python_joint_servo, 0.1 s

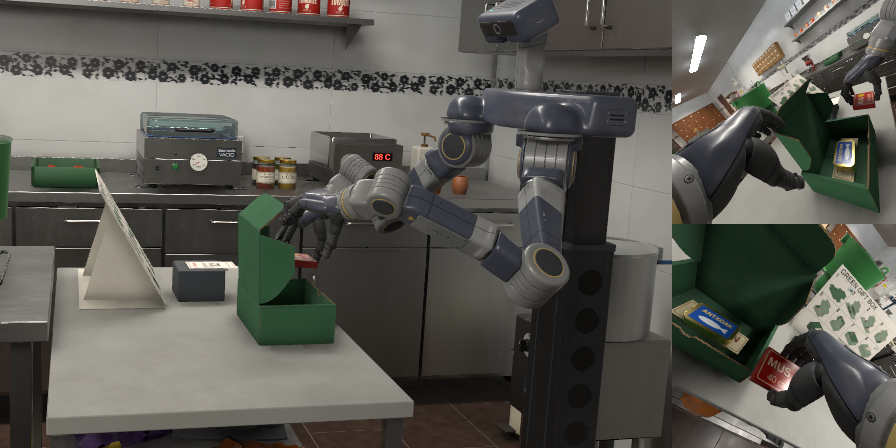R joints 54 51 -82 116 24 -83 45, 487 -157 124, 10 1 -99, 99 5 10, 54, tips 16 11 124, 21 80 125, 4 80 126, -13 80 122, -27 77 109. L joints 57 55 -58 88 100 -64 -40, 547 165 233, 21 -51 -83, -53 66 -53, 84, tips 15 3 125, 20 -96 126, 4 -96 125, -12 -97 121, -27 -94 108. Torso joints 607. Base. Camera 983 1915 544, -26 -95 -16, -96 26 5
right.servo_j([0.938, 0.882, -1.426, 2.029, 0.425, -1.441, 0.792])
right.gripper.move(0.054)
right.move_thumb(0.016, 0.011, 0.124)
right.move_index(0.021, 0.080, 0.125)
right.move_middle(0.004, 0.080, 0.126)
right.move_ring(-0.013, 0.080, 0.122)
right.move_little(-0.027, 0.077, 0.109)
left.servo_j([1.000, 0.968, -1.018, 1.538, 1.751, -1.116, -0.695])
left.gripper.move(0.084)
left.move_thumb(0.015, 0.003, 0.125)
left.move_index(0.020, -0.096, 0.126)
left.move_middle(0.004, -0.096, 0.125)
left.move_ring(-0.012, -0.097, 0.121)
left.move_little(-0.027, -0.094, 0.108)
torso.move(0.607)
base.move(0.000, 0.000, 0.000)

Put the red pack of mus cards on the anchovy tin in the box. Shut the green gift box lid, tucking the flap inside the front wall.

right.servo_j([0.722, 0.881, -1.400, 2.010, 0.345, -1.552, 0.936])
right.gripper.move(0.039)
right.move_thumb(0.016, 0.031, 0.121)
right.move_index(0.021, 0.069, 0.124)
right.move_middle(0.004, 0.074, 0.124)
right.move_ring(-0.012, 0.077, 0.121)
right.move_little(-0.027, 0.076, 0.109)
left.servo_j([0.884, 1.022, -0.951, 1.351, 1.881, -1.180, -0.845])
left.move_ring(-0.012, -0.098, 0.121)
left.move_little(-0.028, -0.097, 0.106)
